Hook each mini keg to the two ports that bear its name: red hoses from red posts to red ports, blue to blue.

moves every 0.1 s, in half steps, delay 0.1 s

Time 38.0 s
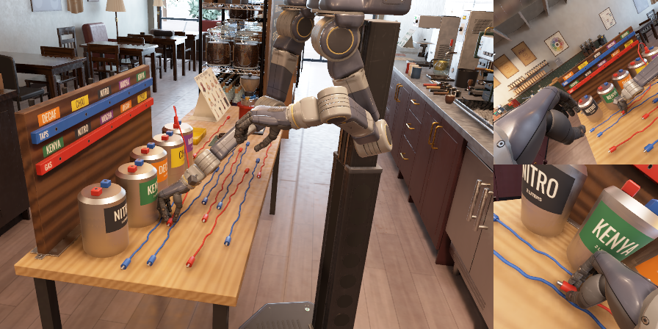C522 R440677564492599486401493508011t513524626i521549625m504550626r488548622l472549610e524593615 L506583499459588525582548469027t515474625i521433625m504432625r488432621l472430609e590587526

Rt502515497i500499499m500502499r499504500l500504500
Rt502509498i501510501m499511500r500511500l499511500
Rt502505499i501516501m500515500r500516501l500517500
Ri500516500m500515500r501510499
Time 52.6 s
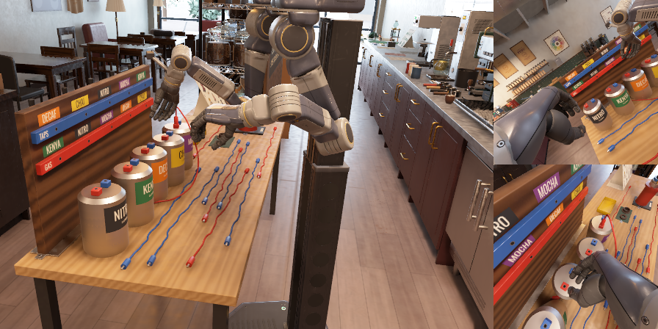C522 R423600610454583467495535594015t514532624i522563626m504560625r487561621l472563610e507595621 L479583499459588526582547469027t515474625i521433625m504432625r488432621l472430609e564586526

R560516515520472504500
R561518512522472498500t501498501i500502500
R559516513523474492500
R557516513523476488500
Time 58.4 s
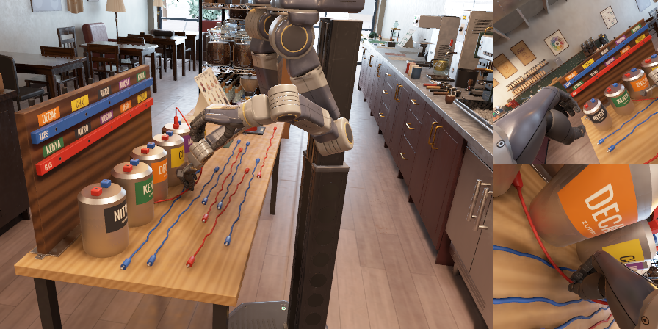C522 R453673622521593530418500557000t515539626i520552626m503552627r487547622l472549609e526595631 L479584499459588526583547469027t515474625i521433625m504432625r488432621l472430609e564587526

R544452518500492500500
R539448514500492500500
R535444511500490500500
R529442507500490500500
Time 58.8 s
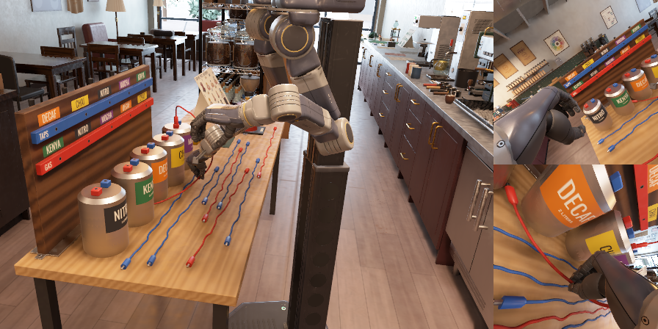C522 R462662625519593531415500552000t515539626i520552626m503552626r487547622l472549609e538591638 L479583499459588526582547469027t515474625i521433625m504432625r488432621l472430609e564587526

R524440504500492500500e529480530
R520438502500492500500e520484526
R516438501500492500500e518486520
R510436497500492500500
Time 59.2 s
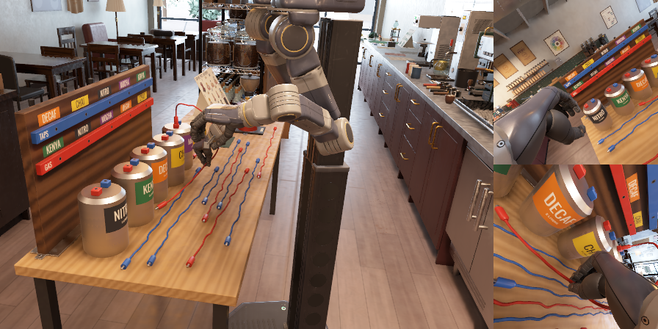C522 R468648626516593532411500546000t515539626i520552626m503552626r487547622l472549609e545586645 L479583499459588526582547469027t515474625i521433625m504432625r488432621l472430609e564587526

R505436493500492500500
R499438490500490500500
R491438489500490500500
R485438487500490500500
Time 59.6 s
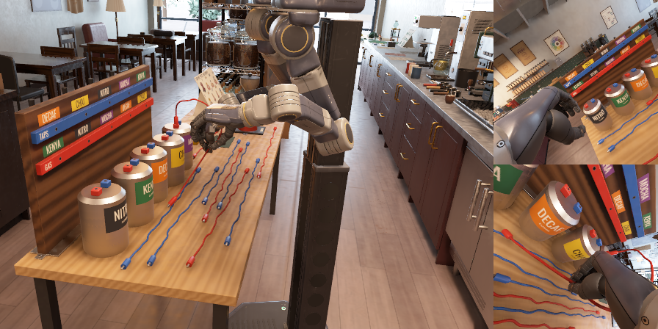C522 R469634625514594533408500539000t515539626i520552626m503552626r487547622l472549609e548584648 L479583499459588525582547469027t515474625i521433625m504432625r488432621l472430609e563587526

R483444488502490500500
R487458491502492500500
R491472493500496500500
R498486496
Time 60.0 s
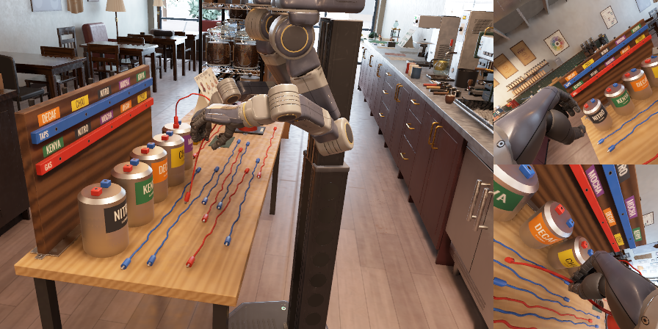C522 R465622622511593534405499532000t515540626i520552626m503552626r487547622l472549609e545586646 L479583499459588526582547469027t515474625i521433625m504432625r488432621l472430609e563587526

R500496500
hold
hold
R474496506500484500500
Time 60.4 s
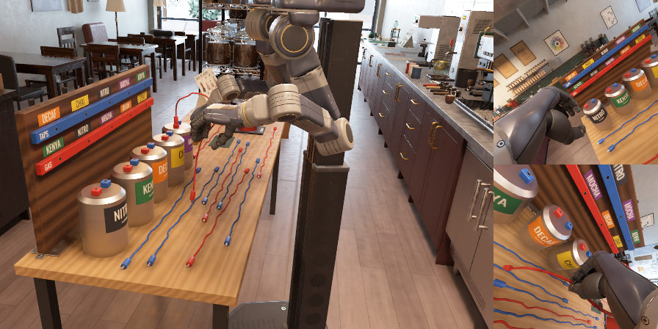C522 R465620622511593534405500532000t515540626i520552626m503552626r487547622l472549609e544587645 L479583499459588525582547469027t515474625i521433625m504432625r488432621l472430609e563587526

R451498513500472500500
R458518520500478500500
R475542530500486500500
R489554535
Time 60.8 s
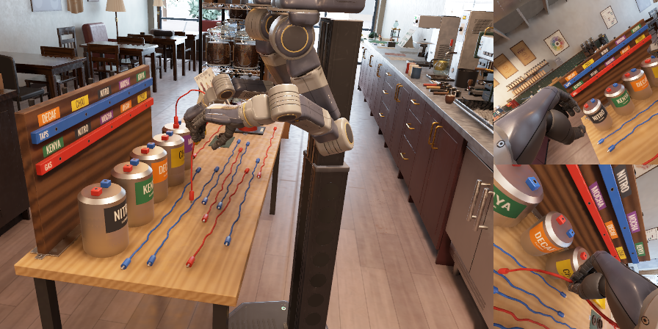C522 R458621624507593536402500520000t515540626i520552626m503552626r487547621l472549609e544587644 L479583499459588526582547469027t515474625i521433625m504432625r488432621l472430609e563587526

R499556536
R503556536e517486514
R503556536
R503554536
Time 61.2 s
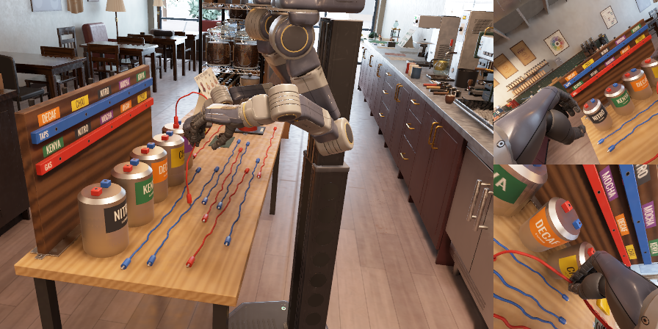C522 R456634633506593536401500516000t515540626i520552626m503552626r487547621l472549609e549584646 L479583499459588526582547469027t515474625i521433625m504432625r488432621l472430609e563587526

R503554538
R503554538
R505554536
R505554536
